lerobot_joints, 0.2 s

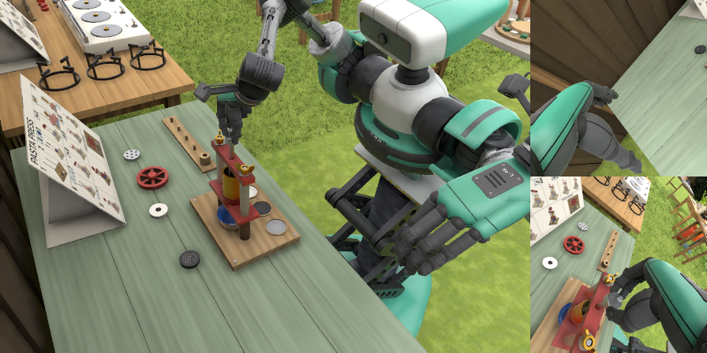R joints 150 8 -120 77 118 -116 144, 510 -91 1062, 0 0 -100, -8 -100 0, 20, tips 16 29 124, 23 64 126, 5 62 125, -10 43 56, -22 42 51. L joints 104 66 -28 90 86 -115 4, 459 398 1185, 0 0 -100, -95 30 0, 96, tips 15 12 123, 21 -106 124, 4 -106 125, -13 -107 122, -28 -104 102. Torso joints 158. Base. Camera 836 561 1592, -40 -63 -67, -86 51 3
{"right_j1.pos": 149.9, "right_j2.pos": 8.2, "right_j3.pos": -120.4, "right_j4.pos": 77.1, "right_j5.pos": 118.4, "right_j6.pos": -115.7, "right_j7.pos": 144.1, "right_grip.pos": 20, "right_thumb_x.pos": 16.0, "right_thumb_y.pos": 28.6, "right_thumb_z.pos": 124.2, "right_index_x.pos": 23.2, "right_index_y.pos": 64.3, "right_index_z.pos": 126.0, "right_middle_x.pos": 4.8, "right_middle_y.pos": 62.1, "right_middle_z.pos": 124.8, "right_ring_x.pos": -10.0, "right_ring_y.pos": 43.0, "right_ring_z.pos": 55.7, "right_little_x.pos": -22.0, "right_little_y.pos": 42.1, "right_little_z.pos": 50.8, "left_j1.pos": 103.8, "left_j2.pos": 66.0, "left_j3.pos": -28.3, "left_j4.pos": 90.3, "left_j5.pos": 86.0, "left_j6.pos": -114.8, "left_j7.pos": 3.8, "left_grip.pos": 100, "left_thumb_x.pos": 15.1, "left_thumb_y.pos": 12.0, "left_thumb_z.pos": 123.1, "left_index_x.pos": 21.1, "left_index_y.pos": -105.7, "left_index_z.pos": 124.2, "left_middle_x.pos": 4.0, "left_middle_y.pos": -106.2, "left_middle_z.pos": 125.3, "left_ring_x.pos": -12.5, "left_ring_y.pos": -106.9, "left_ring_z.pos": 121.5, "left_little_x.pos": -28.1, "left_little_y.pos": -104.4, "left_little_z.pos": 102.2, "t1.pos": 157.7, "forward.pos": 0.0, "left.pos": 0.0, "turn_left.pos": 0.0}

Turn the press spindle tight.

{"right_j1.pos": 152.3, "right_j2.pos": 11.7, "right_j3.pos": -119.3, "right_j4.pos": 85.0, "right_j5.pos": 112.7, "right_j6.pos": -109.6, "right_j7.pos": 133.5, "right_grip.pos": 22, "right_thumb_x.pos": 15.9, "right_thumb_y.pos": 28.1, "right_thumb_z.pos": 124.0, "right_index_x.pos": 22.6, "right_index_y.pos": 65.8, "right_index_z.pos": 126.0, "right_middle_x.pos": 4.7, "right_middle_y.pos": 63.6, "right_middle_z.pos": 124.7, "right_ring_x.pos": -10.1, "right_ring_y.pos": 42.4, "right_ring_z.pos": 55.8, "right_little_x.pos": -21.4, "right_little_y.pos": 41.7, "right_little_z.pos": 51.6, "left_j1.pos": 103.4, "left_j2.pos": 66.1, "left_j3.pos": -28.3, "left_j4.pos": 90.5, "left_j5.pos": 86.0, "left_j6.pos": -114.5, "left_j7.pos": 3.9, "left_grip.pos": 100, "left_thumb_x.pos": 15.1, "left_thumb_y.pos": 12.0, "left_thumb_z.pos": 123.1, "left_index_x.pos": 21.1, "left_index_y.pos": -105.7, "left_index_z.pos": 124.2, "left_middle_x.pos": 4.0, "left_middle_y.pos": -106.2, "left_middle_z.pos": 125.3, "left_ring_x.pos": -12.5, "left_ring_y.pos": -106.9, "left_ring_z.pos": 121.5, "left_little_x.pos": -28.1, "left_little_y.pos": -104.4, "left_little_z.pos": 102.2, "t1.pos": 158.8, "forward.pos": 0.0, "left.pos": 0.0, "turn_left.pos": 0.0}
